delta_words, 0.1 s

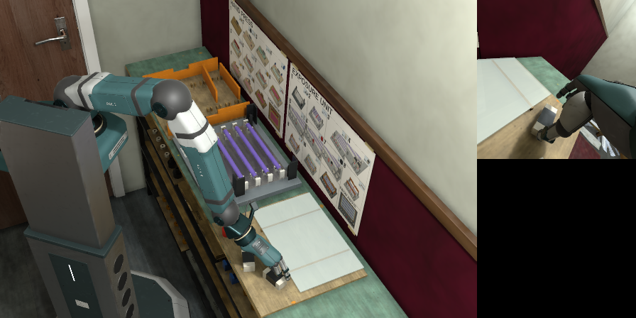R 108 1334 972, 25 96 12, 68 -9 -73, 53, tips 15 0 124, 15 93 126, 7 44 74. Base. Camera 2225, 0 68 73, 100 0 0

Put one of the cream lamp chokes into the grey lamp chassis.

R down 16 tipaway 0 open 1t500501500i500500500m500500500 B500500500
